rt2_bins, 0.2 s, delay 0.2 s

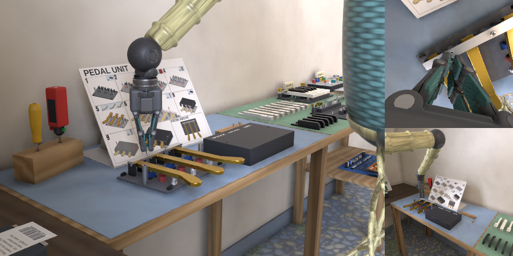R 708 28 89, 0 0 -100, -65 -76 0, 7. Camera -124 826 432, 62 -74 -26, -76 -65 0

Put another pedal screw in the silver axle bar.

0 129 128 126 128 128 128 255
